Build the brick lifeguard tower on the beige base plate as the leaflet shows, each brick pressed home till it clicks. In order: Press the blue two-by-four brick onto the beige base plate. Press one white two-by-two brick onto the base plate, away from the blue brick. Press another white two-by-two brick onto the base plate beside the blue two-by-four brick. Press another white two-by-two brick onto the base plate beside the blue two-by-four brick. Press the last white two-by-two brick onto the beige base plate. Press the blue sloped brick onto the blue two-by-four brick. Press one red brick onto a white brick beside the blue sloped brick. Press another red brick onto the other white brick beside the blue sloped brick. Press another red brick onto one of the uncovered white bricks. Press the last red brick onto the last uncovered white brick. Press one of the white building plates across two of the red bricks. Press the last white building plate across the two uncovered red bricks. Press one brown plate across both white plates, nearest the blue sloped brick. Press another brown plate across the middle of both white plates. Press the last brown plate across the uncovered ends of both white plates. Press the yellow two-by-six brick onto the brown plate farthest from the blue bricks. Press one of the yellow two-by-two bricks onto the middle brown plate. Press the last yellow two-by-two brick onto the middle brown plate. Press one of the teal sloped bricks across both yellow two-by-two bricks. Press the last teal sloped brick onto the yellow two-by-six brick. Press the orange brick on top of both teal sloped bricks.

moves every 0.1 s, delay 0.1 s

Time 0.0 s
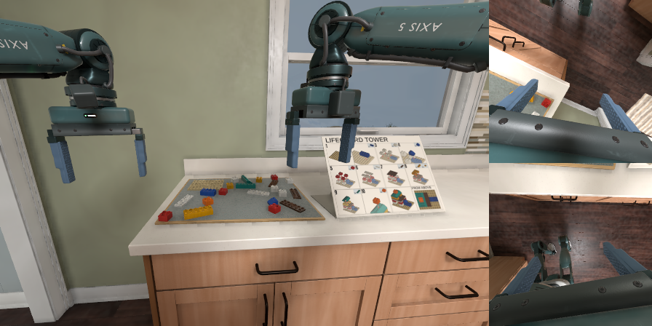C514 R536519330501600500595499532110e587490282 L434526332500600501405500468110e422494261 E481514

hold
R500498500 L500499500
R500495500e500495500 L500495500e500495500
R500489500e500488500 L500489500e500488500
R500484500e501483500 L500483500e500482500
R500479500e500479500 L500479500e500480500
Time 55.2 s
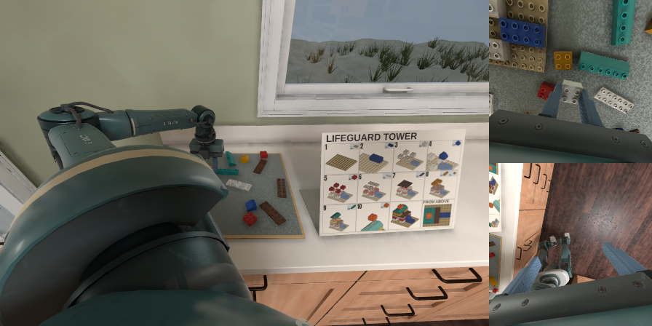C538 R610508217500600499554499416110e575479156 L462609384501600500600499492031e412539327 E557537

L439499516501498501500e487501484
L439500516500498501500e493503488
L440500515500498501500
L444500515500498500500
L456500512
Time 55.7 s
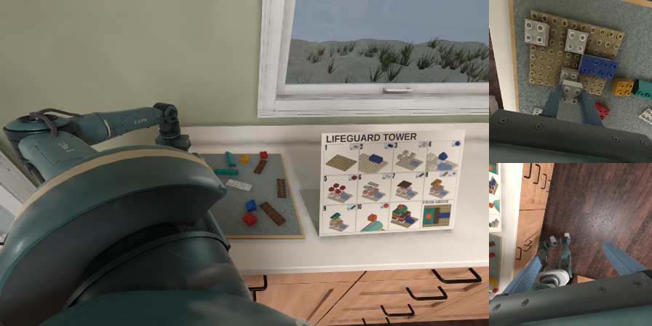C538 R610509217500600499554499416110e575479156 L430609392501600501600499496031e408540321 E557537

L470501508501499501500
L485505504
L494509501
L499511501500500500500
L500511501
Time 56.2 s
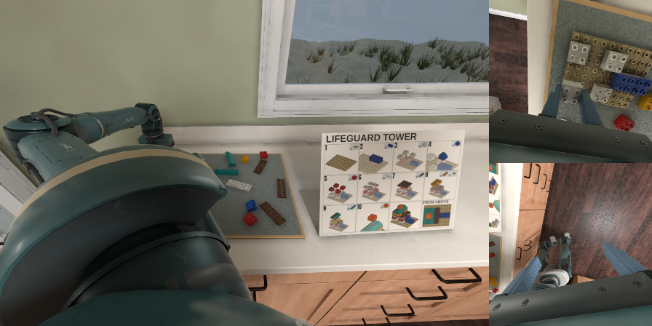C538 R610509217500600499554500416110e575479156 L419611396500600501600500497031e408541322 E557537

L501507500
hold
hold
hold
L499503499
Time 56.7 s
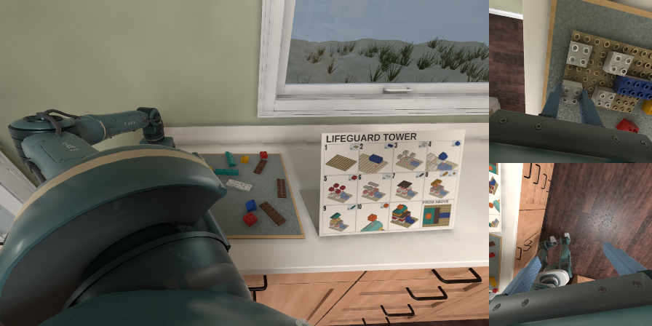C538 R610509217500600499554499416110e575479156 L419614396500600501600500497031e409541322 E557537

L499506498500499500500e499506498
L499506499e499506498
L499505499e500502500
L499503498
L500502497
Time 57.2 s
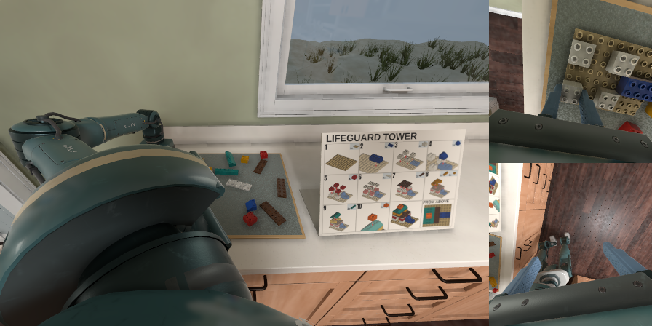C538 R610509217500600499554499416110e575479156 L418616395500600501600500498031e408543322 E557537

L501501500
L502500502
L500500502
L498501501
L498506499
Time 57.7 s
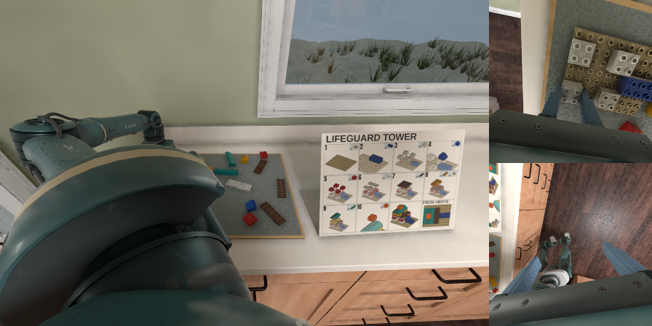C538 R610509217500600499554500416110e575479156 L418616395500600501600500498031e409542322 E557537

L499510499
L500510499
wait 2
L500504499
L500501500
L500500500
